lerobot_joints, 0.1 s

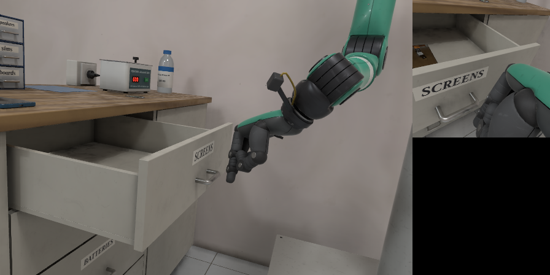R joints -77 3 81 -40 -94 135, 334 378 46, 26 22 -94, 64 -77 0, 0, tips 30 55 100, 26 61 154, 8 54 93. Camera 214 969 241, 30 -93 -19, -94 -32 10
{"j1.pos": -76.5, "j2.pos": 2.8, "j3.pos": 81.2, "j4.pos": -40.1, "j5.pos": -93.6, "j6.pos": 134.6, "grip.pos": 0, "thumb_x.pos": 29.7, "thumb_y.pos": 54.7, "thumb_z.pos": 99.7, "index_x.pos": 26.0, "index_y.pos": 60.8, "index_z.pos": 154.0, "middle_x.pos": 8.4, "middle_y.pos": 54.3, "middle_z.pos": 93.1}

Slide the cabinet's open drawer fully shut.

{"j1.pos": -76.4, "j2.pos": 3.3, "j3.pos": 78.1, "j4.pos": -39.8, "j5.pos": -91.1, "j6.pos": 136.3, "grip.pos": 0, "thumb_x.pos": 29.9, "thumb_y.pos": 54.9, "thumb_z.pos": 99.8, "index_x.pos": 26.0, "index_y.pos": 60.3, "index_z.pos": 154.0, "middle_x.pos": 8.4, "middle_y.pos": 54.2, "middle_z.pos": 94.0}
